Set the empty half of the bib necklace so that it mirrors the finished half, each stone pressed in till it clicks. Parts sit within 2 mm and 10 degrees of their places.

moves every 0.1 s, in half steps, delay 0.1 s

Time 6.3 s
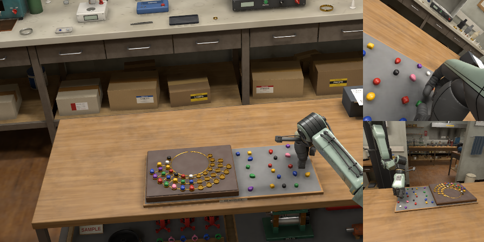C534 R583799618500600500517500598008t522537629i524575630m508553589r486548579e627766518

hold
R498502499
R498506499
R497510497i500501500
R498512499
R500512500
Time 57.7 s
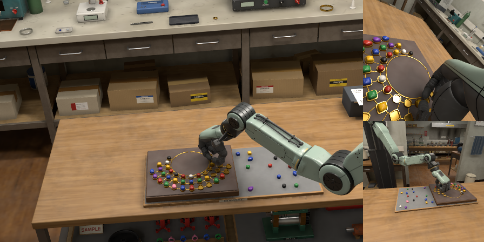C534 R509793618500600500438500579000t522544629i525568631m508552589r487549580e594748540

R500506500t500503500i500495500
R501510498t500504500
R501514498t500504500i500498500
R501516498t500500499i500499500
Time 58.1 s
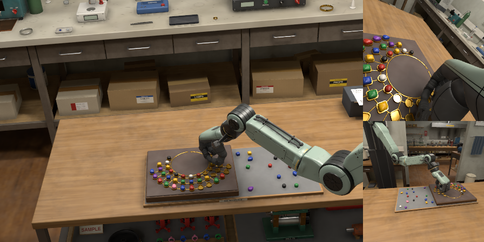C534 R509794618499600500438500579000t522547629i525564631m508552589r487549580e594748540

R503524497t501503498i501496498m500500499r500500499
R503530497t501506496i501493496m500500496r500500496
R504532498t501509496i502491496
R504530495m500500496r500500496
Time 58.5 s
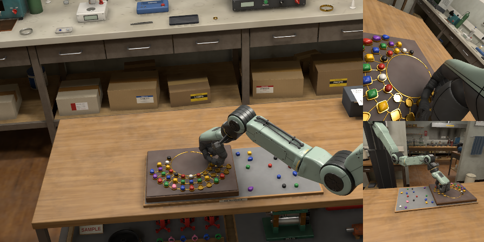C534 R509795618499600501438499579000t522547627i525563629m508552587r487549577e594748540

R504528495m500500496r500500497
Rm500500496r500500497
Rm500500496r500500497
R505524497498502496500i500493498m500500497r500500497
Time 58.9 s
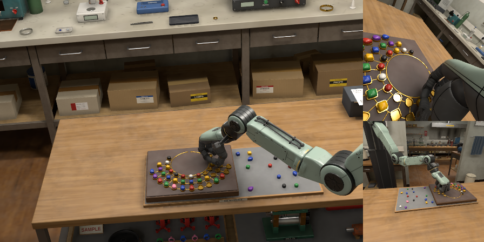C534 R509795619498600501438499579000t523548626i527562628m508552582r487549573e595748540

R517508498498508496500t500503499i499497499m500500501r500501500
R534492503500516497500t499495501i498506501m500500506r500500505
R559490510500528497500t500489502i498513502m500500508r500499507
R580492517500540500500i498513502m500500507r500499507
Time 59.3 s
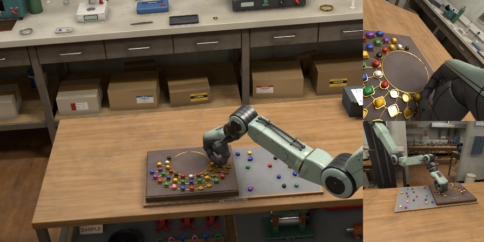C534 R513794619500600500446500584000t522546627i525564629m508552584r487549575e596749539

R596498520500548500500m500500503
R603504523500552500500m500500502
R604508525500554497500
R606510523500556497500
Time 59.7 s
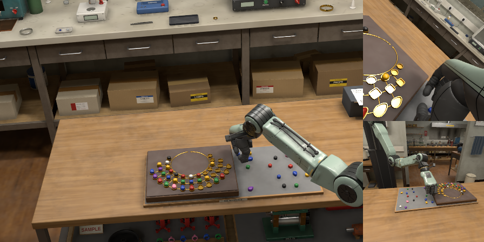C534 R535794624499600500479500598008t523537629i524576631m508552589r487548580e604755535

R607510524500556497500
R604510525501556498500
R599510522501552498500
R588512519498546499500
